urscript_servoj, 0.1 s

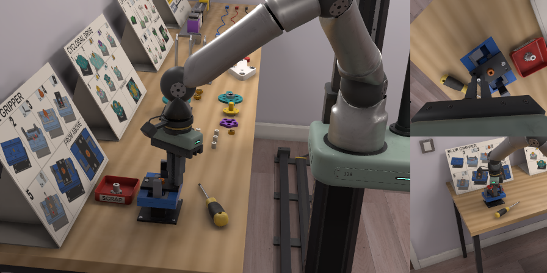R joints 25 41 -42 101 35 51 128, 337 -434 88, 0 0 -100, -51 -86 0, 8. Torso joints 492. Camera 1626 -270 765, -91 -7 -40, -10 99 4
servoj([0.4384, 0.7172, -0.7345, 1.7611, 0.6026, 0.8987, 2.2358])
rq_move(237)
set_torso([0.492])

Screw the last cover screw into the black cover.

servoj([0.4395, 0.7185, -0.7327, 1.7612, 0.6025, 0.8971, 2.2315])
rq_move(255)
